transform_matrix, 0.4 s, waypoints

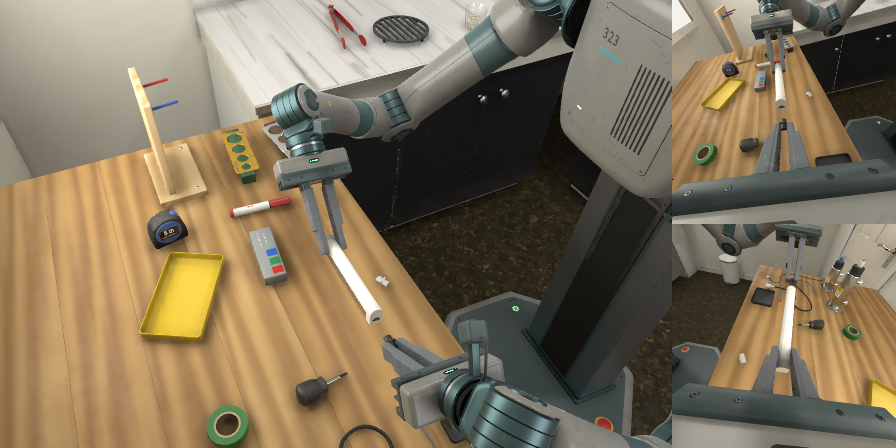R 576 -87 951, 3 79 -62, 100 1 7, 21. L 570 156 973, 6 -79 -61, -100 -2 -7, 12. Camera 802 505 1662, -25 -65 -72, -93 37 0
right matrix: -0.061 0.998 0.033 0.576 0.619 0.012 0.786 -0.087 0.783 0.068 -0.618 0.951; gripper: 0.021
left matrix: -0.043 -0.997 0.060 0.570 -0.612 -0.021 -0.790 0.156 0.790 -0.071 -0.610 0.973; gripper: 0.012

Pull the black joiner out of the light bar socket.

right matrix: -0.036 0.999 0.012 0.577 0.661 0.015 0.750 -0.084 0.749 0.035 -0.661 0.926; gripper: 0.011
left matrix: 0.013 -0.995 0.101 0.593 -0.626 -0.087 -0.775 0.130 0.780 -0.053 -0.624 0.973; gripper: 0.000
